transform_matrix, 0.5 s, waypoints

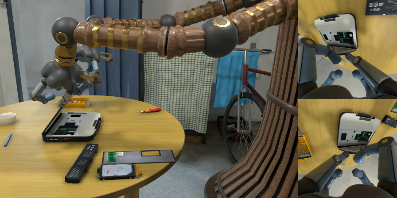R 929 22 161, 24 43 -87, 54 69 49, 18, tips 0 -3 180, 34 0 132, 0 34 132, -34 0 132. L 933 292 162, 23 -43 -87, -52 70 -48, 15, tips 0 1 179, 35 0 132, 0 -34 132, -34 0 132. Camera 684 1202 463, -6 -95 -30, -100 5 2
right matrix: -0.807 0.539 0.241 0.929 0.587 0.688 0.426 0.022 0.064 0.485 -0.872 0.161; gripper: 0.018; thumb: 0.000 -0.003 0.180; index: 0.034 0.000 0.132; middle: 0.000 0.034 0.132; ring: -0.034 0.000 0.132
left matrix: -0.821 -0.524 0.229 0.933 -0.568 0.702 -0.430 0.292 0.065 -0.483 -0.873 0.162; gripper: 0.015; thumb: 0.000 0.001 0.179; index: 0.035 0.000 0.132; middle: 0.000 -0.034 0.132; ring: -0.034 0.000 0.132

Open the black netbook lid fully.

right matrix: -0.810 0.534 0.244 0.928 0.583 0.683 0.441 0.022 0.069 0.499 -0.864 0.164; gripper: 0.001; thumb: 0.000 0.014 0.169
left matrix: -0.823 -0.519 0.231 0.934 -0.564 0.697 -0.443 0.293 0.068 -0.495 -0.866 0.164; gripper: 0.001; thumb: 0.000 -0.013 0.170; ring: -0.035 0.000 0.132
